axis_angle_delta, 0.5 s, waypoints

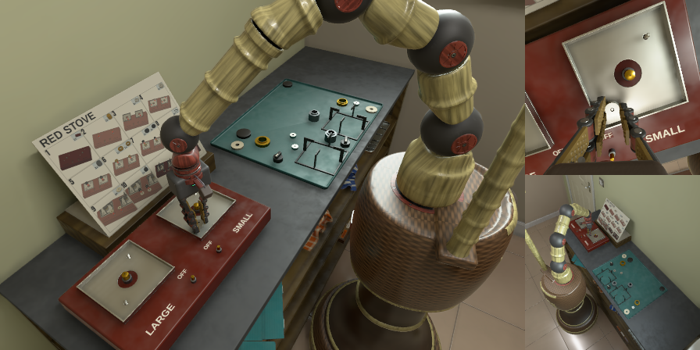R 596 241 102, 0 0 -100, -53 -85 0, 22. Base. Camera 235 768 816, 24 -70 -67, -95 -31 -2

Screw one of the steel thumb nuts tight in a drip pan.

position: 0.0 0.1 0.0; rotation: 0.00 0.00 -1.00 65.6; gripper: 1.0
base: 0.0 0.0 0.0
